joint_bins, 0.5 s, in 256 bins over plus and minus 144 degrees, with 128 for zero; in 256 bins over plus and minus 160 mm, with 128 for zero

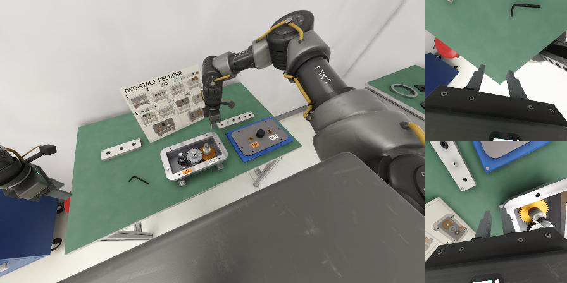R joints 99 22 -123 89 -60 9 75, 563 -213 116, 0 0 -100, -99 13 0, 22. L joints 113 56 -123 122 -72 4 95, 429 380 192, 0 -1 -100, -85 -53 0, 48. Torso joints 803. Base. Camera 116 -27 668, 53 -22 -82, -38 -92 0

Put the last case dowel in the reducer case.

124 132 126 112 128 133 110 57 128 128 128 128 128 128 128 110 131 128 128 128
